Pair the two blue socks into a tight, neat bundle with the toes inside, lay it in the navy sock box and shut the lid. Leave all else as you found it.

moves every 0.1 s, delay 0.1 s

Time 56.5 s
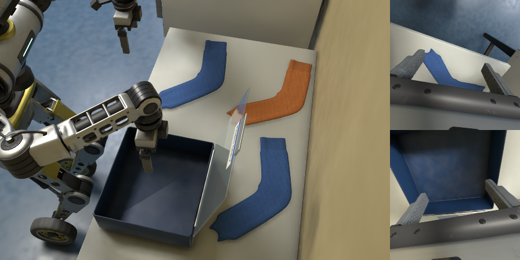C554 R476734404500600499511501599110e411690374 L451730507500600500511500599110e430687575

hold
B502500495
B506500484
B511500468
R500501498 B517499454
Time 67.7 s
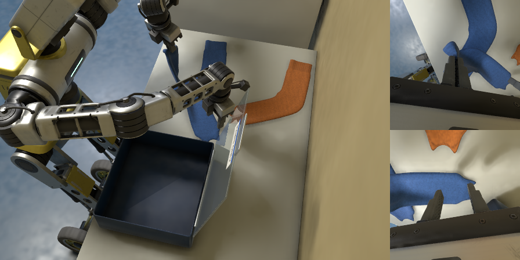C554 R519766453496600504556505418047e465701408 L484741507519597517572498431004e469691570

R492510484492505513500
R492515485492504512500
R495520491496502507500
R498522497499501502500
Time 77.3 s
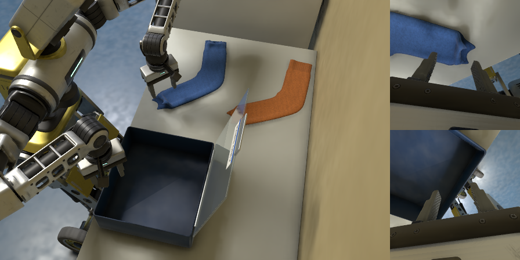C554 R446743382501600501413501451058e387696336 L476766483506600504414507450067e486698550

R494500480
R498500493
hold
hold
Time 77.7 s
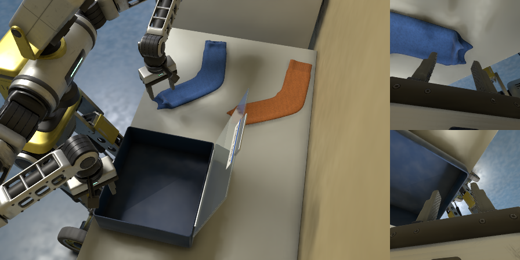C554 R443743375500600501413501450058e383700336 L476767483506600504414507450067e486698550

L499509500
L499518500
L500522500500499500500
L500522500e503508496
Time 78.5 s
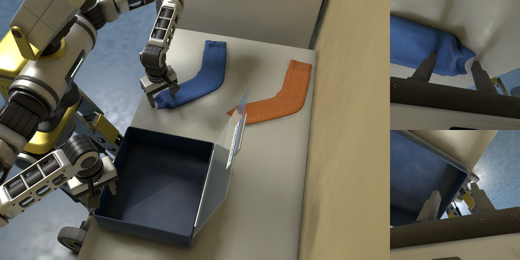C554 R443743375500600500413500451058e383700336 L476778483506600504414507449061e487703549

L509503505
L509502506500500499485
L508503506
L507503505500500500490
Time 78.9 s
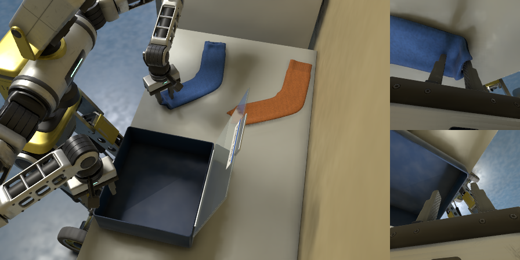C554 R443743375500600500413500451058e383700336 L478778484506600503414507449031e486704551

L507503505501500501490
L506504504501499501490
L504504503500500500490
L502504502500500500494
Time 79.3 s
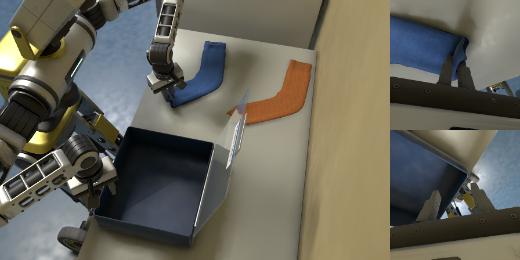C554 R443743375500600500413500451058e383700336 L481778486506600504414507449011e485704553

L502504502500500501495
hold
hold
hold
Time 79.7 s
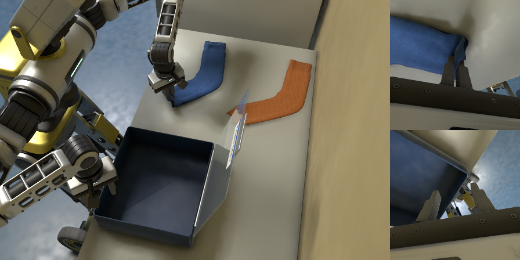C554 R443743375500600500413500451058e383700336 L482778486506600503414507450006e485704554

L500504501500500500490
hold
hold
L505492504497500506500
L511480508494500511500
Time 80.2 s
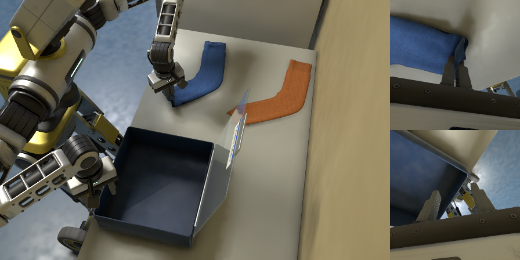C554 R443743374500600500413500451058e383700336 L482776487503600502414504450005e483703556

L516475510493500513500
L517475510493500513500
L519479511493500513500
L521484513493500512500
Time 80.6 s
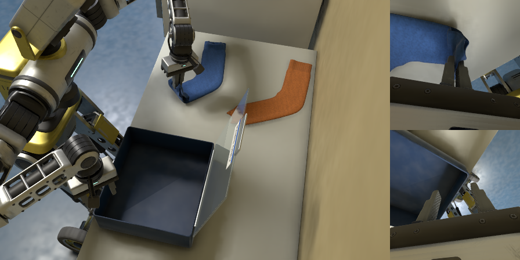C554 R443743375500600500413500451058e383700336 L490766492484598490415481450005e477703565

L523489514493500512500
L523494514493500512500
L523501514493500512500
L522506514493500512500
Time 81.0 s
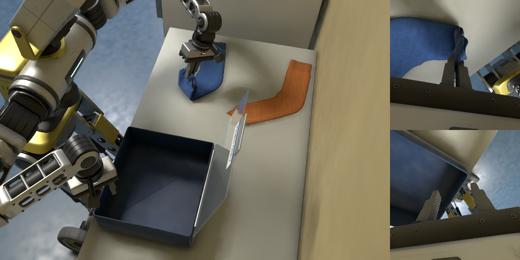C554 R443743375500600500413500451058e383700336 L500763498466592479421460453005e475706567

L520512512493500512500
L518516511493500512500e511509488
L515520510494500512500
L512521508494500511511
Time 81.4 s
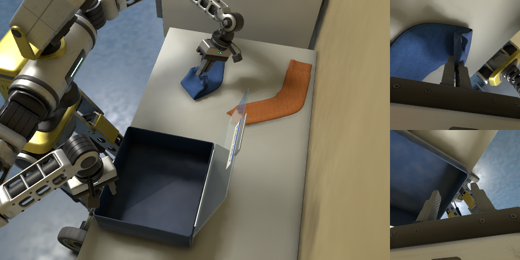C554 R443743375500600500413500451058e383700336 L508768503451582471429443458005e478709564

L508513505496500507500
L505502502499500502510
L505494502
L507490504500500500504
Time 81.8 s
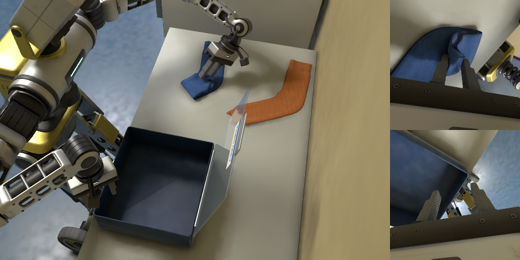C554 R443743375500600500413500451058e383700336 L511772505445576467434436461026e482712559

L508487504500500500500
L507485504501500499507
L506482503503500496500
L503481502505500491505
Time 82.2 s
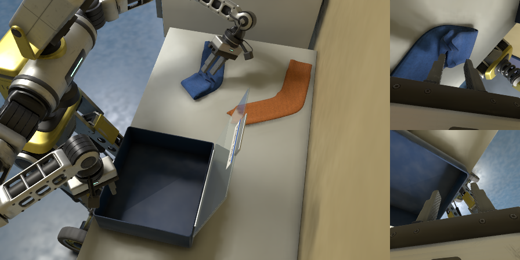C554 R443743375500600500413500451058e383700336 L514765507446578469433438460037e482710559

L493488496509500484500
L484496490513500478504
L480500487514500476500
L480501487514500475504
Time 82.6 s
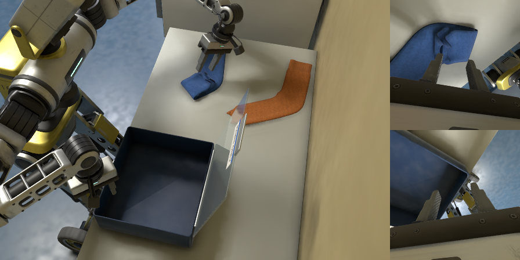C554 R443743375500600500413500451058e383700336 L509762503473595484418469451046e476704566

L480502487514500475500e496486502
L480502487514500476500
L484501489511500481500
L489501493507500487500
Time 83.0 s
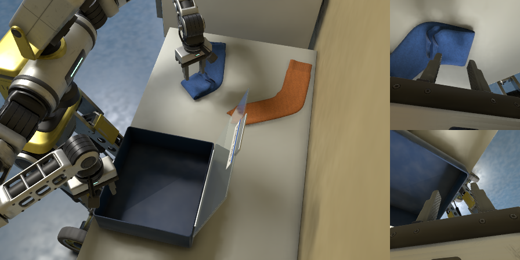C554 R443743375500600500413500451058e383700336 L501762498505600503414506449050e476699565

L494500497504500494500
L498500499501500499503
hold
hold
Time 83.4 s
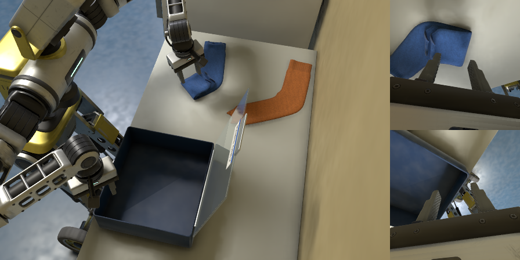C554 R443743375500600500413500451058e383700336 L499763497514599508415516450053e478698562

L500500500500500500500
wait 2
L499512500
L499523500
L500529500
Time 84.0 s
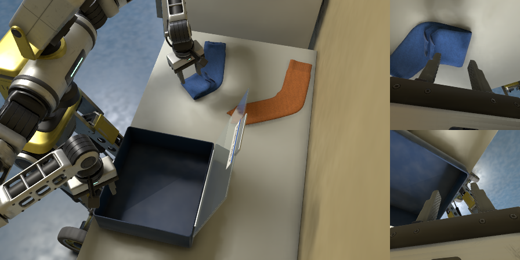C554 R443743375500600500413500451058e383700336 L499764497514599508415516450053e478699562

L501529500500501500500
L500522500
L500512500500500500494
L503505501
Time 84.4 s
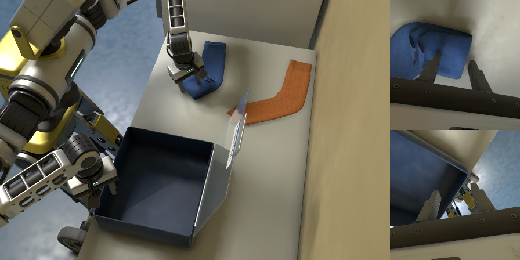C554 R443743375500600500413500451058e383700336 L499777497513599508415515450049e480704561

L506503503500500500486
L508503505
L506503505500500500490
L506504504500500500490
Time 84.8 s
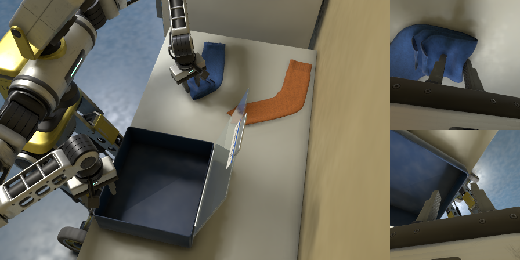C554 R443743375500600500413500451058e383700336 L502777498514599508415516450024e479704562

L506505504500500501490
L505505504500500501490
L502505502500500501493
L501505502500499501493
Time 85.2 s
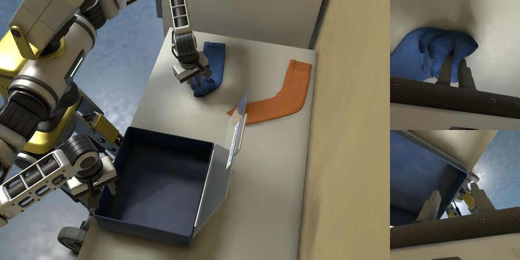C554 R443743374500600500413500451058e383700336 L504777499514599508415516451008e479704562

hold
hold
L501496504493495502500
L504487507487490504500
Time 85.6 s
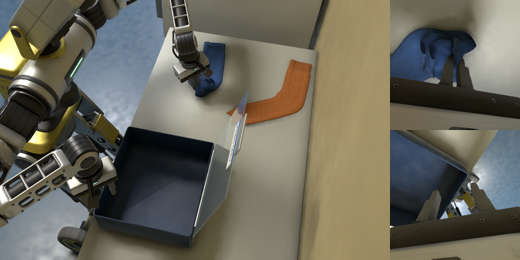C554 R443743374500600500413500451058e383700336 L504777499514599507415515449008e477704564

L507482509484487505500
L508480509484484505500
L508481511484482506500
L509484512484481507500
